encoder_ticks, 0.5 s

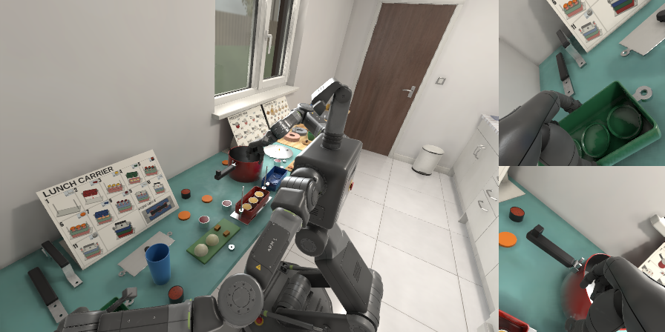R joints 102 44 -91 139 -120 91 -86, 379 -116 193, 1 1 -100, 100 0 1, 32, tips 15 14 125, 15 79 125, 6 44 74, -10 40 66, -21 40 59. L joints -14 71 29 55 97 -62 -51, 334 738 45, 0 0 -100, -100 2 0, 85, tips 15 2 124, 23 -100 126, 6 -97 125, -10 -40 61, -21 -40 55. Torso joints 259. Base. Camera -112 778 764, 43 -74 -51, -84 -54 9
3213,2552,1010,3626,683,3083,1073,32,15,14,125,15,79,125,6,44,74,-10,40,66,-21,40,59,1893,2858,2377,2676,3155,1344,1471,85,15,2,124,23,-100,126,6,-97,125,-10,-40,61,-21,-40,55,259,0,0,2048

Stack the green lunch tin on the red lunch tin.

3213,2554,1010,3626,683,3082,1073,32,15,14,125,15,78,125,6,43,74,-10,40,66,-21,40,59,1838,2877,2470,2720,3129,1301,1522,70,18,-45,118,22,-79,129,5,-72,122,-10,-41,57,-21,-41,53,259,0,0,2048
